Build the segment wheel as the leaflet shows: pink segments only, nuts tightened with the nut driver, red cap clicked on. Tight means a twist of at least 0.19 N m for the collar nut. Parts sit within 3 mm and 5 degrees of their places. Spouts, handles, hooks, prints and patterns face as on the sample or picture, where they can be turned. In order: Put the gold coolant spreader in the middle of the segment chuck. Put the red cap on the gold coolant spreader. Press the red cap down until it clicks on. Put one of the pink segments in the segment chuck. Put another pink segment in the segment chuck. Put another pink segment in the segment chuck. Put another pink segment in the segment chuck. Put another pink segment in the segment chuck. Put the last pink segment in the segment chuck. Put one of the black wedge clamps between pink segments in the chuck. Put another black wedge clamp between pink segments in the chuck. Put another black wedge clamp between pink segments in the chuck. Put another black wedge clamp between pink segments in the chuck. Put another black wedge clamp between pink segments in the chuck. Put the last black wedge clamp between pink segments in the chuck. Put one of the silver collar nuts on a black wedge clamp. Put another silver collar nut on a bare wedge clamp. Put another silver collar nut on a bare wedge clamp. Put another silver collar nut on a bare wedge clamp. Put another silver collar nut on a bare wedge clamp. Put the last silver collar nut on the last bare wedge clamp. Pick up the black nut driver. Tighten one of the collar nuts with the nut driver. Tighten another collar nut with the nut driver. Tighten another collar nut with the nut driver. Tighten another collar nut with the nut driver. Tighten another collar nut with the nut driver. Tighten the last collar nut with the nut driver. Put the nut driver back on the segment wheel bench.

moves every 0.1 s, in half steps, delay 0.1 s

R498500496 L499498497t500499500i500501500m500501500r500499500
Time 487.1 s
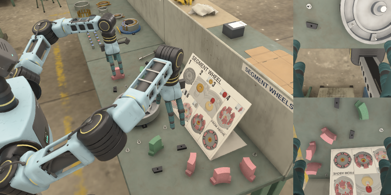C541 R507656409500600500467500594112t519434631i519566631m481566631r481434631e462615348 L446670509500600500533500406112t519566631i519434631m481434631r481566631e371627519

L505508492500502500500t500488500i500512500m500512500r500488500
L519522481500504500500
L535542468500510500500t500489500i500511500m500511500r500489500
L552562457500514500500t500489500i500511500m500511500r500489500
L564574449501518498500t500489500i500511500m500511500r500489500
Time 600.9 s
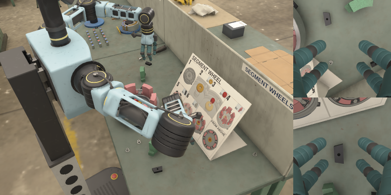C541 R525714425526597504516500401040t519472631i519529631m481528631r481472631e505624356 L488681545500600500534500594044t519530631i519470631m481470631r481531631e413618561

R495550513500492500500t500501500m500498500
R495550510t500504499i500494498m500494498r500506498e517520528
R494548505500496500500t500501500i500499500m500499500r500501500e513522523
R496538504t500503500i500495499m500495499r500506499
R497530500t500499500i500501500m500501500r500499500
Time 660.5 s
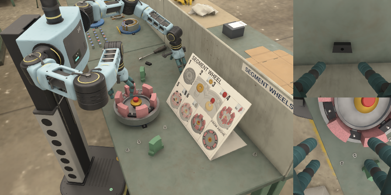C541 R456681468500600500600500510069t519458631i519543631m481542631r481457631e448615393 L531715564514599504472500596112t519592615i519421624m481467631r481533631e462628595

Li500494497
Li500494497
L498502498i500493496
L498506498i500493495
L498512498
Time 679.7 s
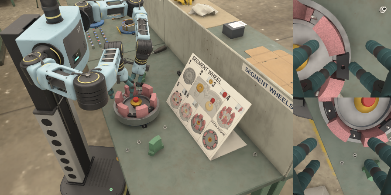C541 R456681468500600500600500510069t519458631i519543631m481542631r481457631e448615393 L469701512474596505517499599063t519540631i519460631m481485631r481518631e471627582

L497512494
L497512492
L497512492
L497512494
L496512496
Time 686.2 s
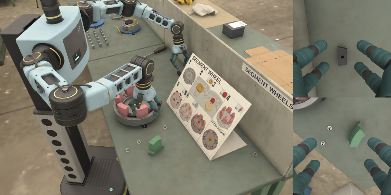C541 R484681436500600500593500464069t519458631i519543631m481542631r481457631e434616379 L533713564508596475404500472038t519527631i519473631m481473631r481526631e460631597

L496518500t500497500i500504500m500503500r500497500
L496522500i500504499m500504499r500496499
L498522500t500498500i500505499m500504499r500496499
L498524500t500499500i500502500m500501500r500499500
L498526498t500498500i500504500m500503500r500497500
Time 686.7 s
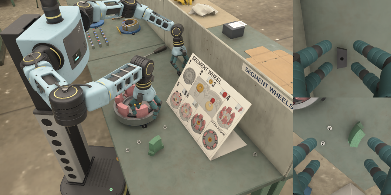C541 R484681436500600500593500464069t519458631i519543631m481542631r481457631e434616379 L533717564507596475404500472027t519522631i519479630m481478630r481521630e460632596

L496526500t500501501i500498501m500499501r500502501
L498526500
L496526500
L498524498
L498520498
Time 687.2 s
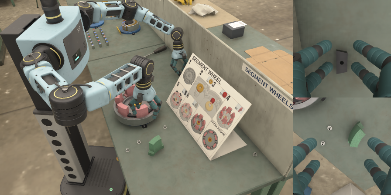C541 R484681436500600500593500464069t519458631i519543631m481542631r481457631e434616379 L533722564507597475404500472028t519523631i519478631m481478631r481522631e461635594

L498518498
L498516500
L498512500
hold
hold
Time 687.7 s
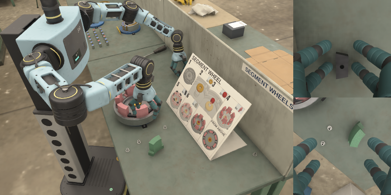C541 R484681436500600500593500464069t519458631i519543631m481542631r481457631e434616379 L533726564507596475404500472029t519523631i519478631m481478631r481522631e462637592

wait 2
L496500500t500494500i500505500m500510500r500490500
hold
Lt500494500i500505500m500504500r500495500
L498500500t500494500i500505500
Lt500495500i500505500
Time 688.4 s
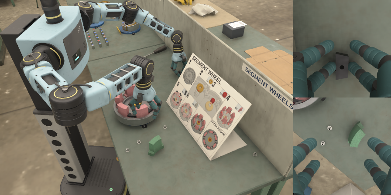C541 R484681436500600500593500464069t519458631i519543631m481542631r481457631e434616379 L533726564508596475404500472019t519517631i519482631m481483631r481517631e462638592

Lt500498499i500502499m500502499r500497499
Lt500495498i500507497m500510497r500490497
Lt500491495i500514493m500518493r500482493
Lt500486493i500521489m500525488r500475488
Lr500475487
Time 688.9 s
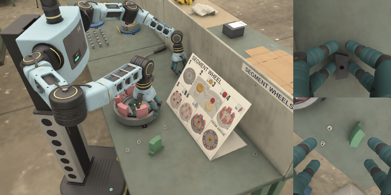C541 R484681436500600500593500464069t519458631i519543631m481542631r481457631e434616379 L533727564507597475404500472003t519510629i519490629m481484631r481516631e462638592

Lt500495498i500509496m500520491r500479491
Lt500502501i500498501m500511496r500489496
Lt500513503i500492504m500506498r500494498
Lt500521504i500487504
Lt500521503i500485504
Lt500520501i500487503
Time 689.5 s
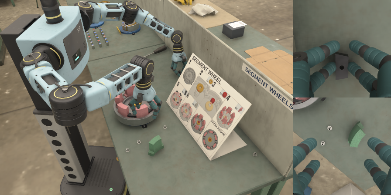C541 R484681436500600500593500464069t519458631i519543631m481542631r481457631e434616379 L533727564507597475404500472018t519521631i519487630m481484631r481516631e462638592

Lt500515500i500487502
Li500488501
Li500489500
Li500489499
hold
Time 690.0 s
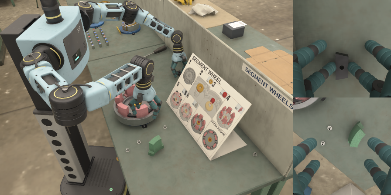C541 R484681436500600500593500464069t519458631i519543631m481542631r481457631e434616379 L533727564507597475404500472053t519539632i519469632m481484631r481516631e462638592

hold
hold
L494480495500506500500
L489460493500514500500
L475444484500534500500
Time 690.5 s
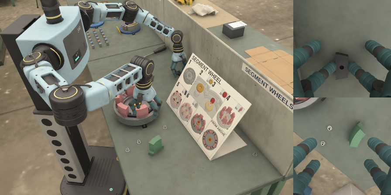C541 R484681436500600500593500464069t519458631i519543631m481542631r481457631e434616379 L532726564507597475404500473060t519539632i519463631m481484631r481516631e462637592

L460438472500554500500e496468518
L445440459500578500500
L434442450500592500500
L426448447502602502500
L425452445500608502500
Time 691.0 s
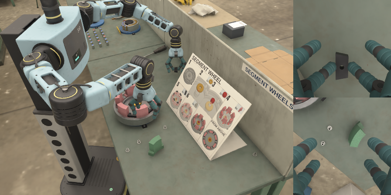C541 R484681436499600500593500464069t519458631i519543631m481542631r481457631e434616379 L524715557497597474401501515060t519539632i519463631m481484631r481516631e460632597

L426458447500610502500
L428462447500610502500e511484491
L430464448500610502500
L430466447500610502500
L430468449500612502500
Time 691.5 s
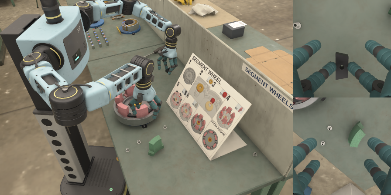C541 R484681436499600500593500464069t519458631i519543631m481542631r481457631e434616379 L510707547481597484436500577060t519539632i519463631m481484631r481516631e460629597

L432470450500612502500
L434472450500610500500e522486476
L434474450500610500500
L432474450500608500500
L432474452502608502500
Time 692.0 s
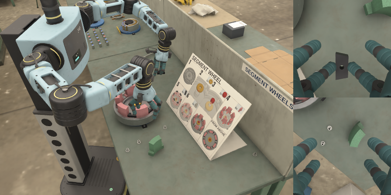C541 R484681436499600500593500464069t519458631i519543631m481542631r481457631e434616379 L497702538475597501506500600060t519539632i519463631m481484631r481516631e463626594

L430476449500608502500
L430476451500608502500e525488464
L430478449500608500500
L428478451500608500500
L428478449500608500500
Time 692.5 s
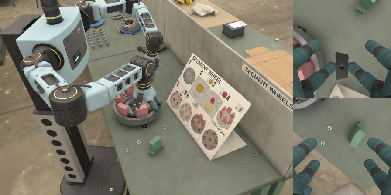C541 R484681436499600500593500464069t519458631i519543631m481542631r481457631e434616379 L484697529482597518571500570060t519539632i519463631m481484631r481516631e467624588

L426480449500608502500
L422480447500608502500e527490450
L421482447500608502500e528488440
L417484444500608500500e528488432
L415488442500606500500e529488426
